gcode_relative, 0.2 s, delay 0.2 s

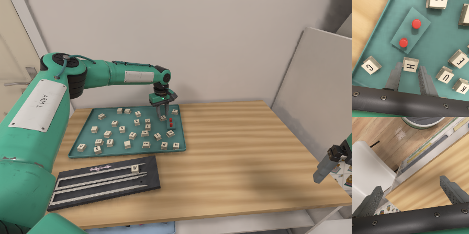R 454 -212 230, 0 0 -100, 0 100 0, 110. L 733 389 40, 0 0 -100, -81 58 0, 32. Base. Head 25 38. Camera 134 37 555, 72 33 -61, 42 -91 0

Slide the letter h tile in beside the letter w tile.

T2 G91 G1 X-0.7 Y-0.6 Z-1.0
